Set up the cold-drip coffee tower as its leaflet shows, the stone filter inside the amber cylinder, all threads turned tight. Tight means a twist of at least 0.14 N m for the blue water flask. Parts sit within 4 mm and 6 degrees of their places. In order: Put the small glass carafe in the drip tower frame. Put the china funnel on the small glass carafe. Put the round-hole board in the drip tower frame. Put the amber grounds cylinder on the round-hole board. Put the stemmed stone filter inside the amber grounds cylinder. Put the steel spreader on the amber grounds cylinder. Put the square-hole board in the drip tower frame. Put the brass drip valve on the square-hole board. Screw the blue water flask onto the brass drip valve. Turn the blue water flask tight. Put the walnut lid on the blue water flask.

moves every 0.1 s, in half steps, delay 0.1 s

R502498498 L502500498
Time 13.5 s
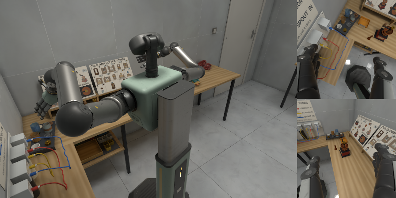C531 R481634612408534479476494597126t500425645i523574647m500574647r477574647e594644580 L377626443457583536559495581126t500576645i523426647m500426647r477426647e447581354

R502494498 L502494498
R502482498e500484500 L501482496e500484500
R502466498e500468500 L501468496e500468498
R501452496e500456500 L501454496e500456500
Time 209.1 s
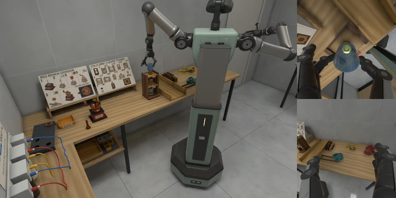C531 R728608703432534565567494574126t500425645i523574647m500574647r477574647e764618590 L500662675500600502595500470053t500536645i523422645m500466646r477420645e500535621

L500500498500492498500
L498500498500464498500t500501500
L498500498500432498500t500501500m500500499
L498500498500412500500t500503500m500498500
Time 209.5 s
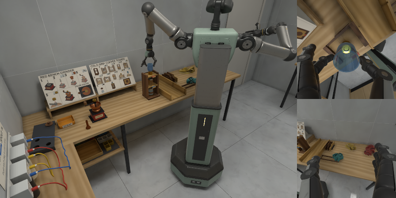C531 R728608703432534565567494574126t500425645i523574647m500574647r477574647e764618590 L500662675501600502599499489056t500538645i523422645m500464646r477420645e500536620

L500500498500408500500t500505500m500496500
L500500498500408498500
L500500498500408498500t500502500i500493496r500494496
L500498498500408500500i500486492r500488493
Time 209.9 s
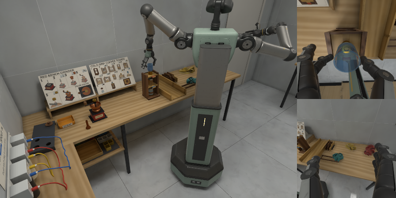C531 R728608703432534565567494574126t500425645i523574647m500574647r477574647e764618590 L500662675501600502584498555063t500542645i523422645m500461646r477420645e497538618

L500498498500408500500i500485491r500486492
L500498498500408498500i500485490r500487491
L498500498500408498500i500486490m500502500r500488490
L498500498500406498500t500496500m500505500r500492493
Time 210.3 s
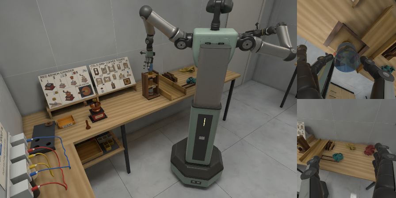C531 R728608703432534565567494574126t500425645i523574647m500574647r477574647e764618590 L500662675500600502529498596064t500542645i523405635m500460646r477405636e496540616

L500500498500414498500t500495500
L500500498500448500500m500505500
L500500498498480500500t500495500m500505500
Lt500495500m500500501
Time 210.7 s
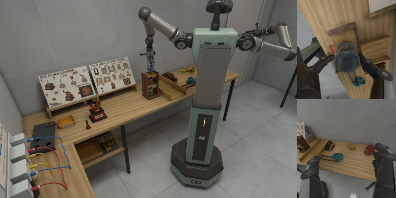C531 R728608703432534565567494574126t500425645i523574647m500574647r477574647e764618590 L499662675500600502479498598056t500538645i523398629m500465646r477401632e494543615

Lt500497500m500504500
L500498498502508500500t500494499i500504503m500510498r500499499
L499500496502538500500t500491498i500506505m500517496r500503503
L499500496500572500500i500506505r500506505
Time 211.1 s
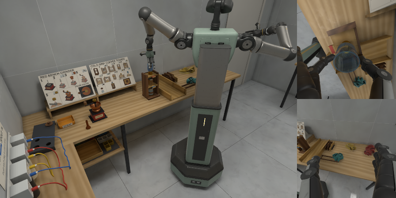C531 R728608703432534565567494574126t500425645i523574647m500574647r477574647e764618590 L500662675500600502484498599054t500537645i523400631m500465647r477401633e494543615

L500500498500586502500t500490498i500506505m500516497r500507505
L500500498500588502500t500489498i500506505r500506505
L500500498500560500500i500507505r500505503
L500500498500522500500i500507504r500505503
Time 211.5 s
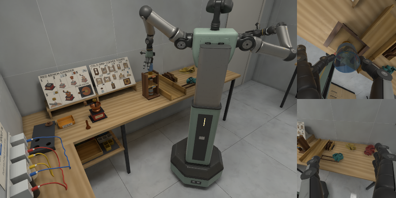C531 R728608703432534565567494574126t500425645i523574647m500574647r477574647e764618590 L499662675500600502544498590053t500537645i523406637m500466646r477409638e495541617

Li500505503r500505503
Li500506503r500506503
L500500498500502500500i500507504r500505503
L500500498500510500500r500505502
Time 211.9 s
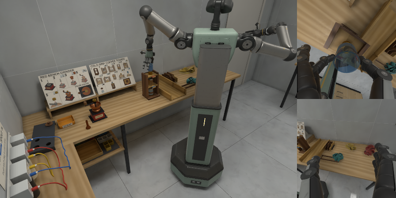C531 R728608703432534565567494574126t500425645i523574647m500574647r477574647e764618590 L499662675500600502547498588053t500536645i523414641m500466646r477415642e496540617

L500502498500520500500i500506503r500505502
L499502496500528500500
L499500496500530500500m500516497r500504502
L499500496500528500500
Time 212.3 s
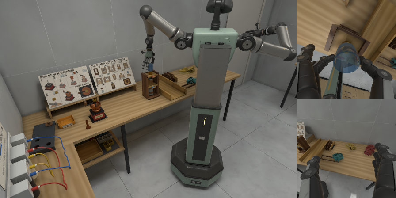C531 R728608703432534565567494574126t500425645i523574647m500574647r477574647e764618590 L500662675500600502561498579052t500536645i523420644m500466646r477420644e496540618

L500502498500528500500
L500502498500530500500
L499500496500530500500
L499500496500530500500
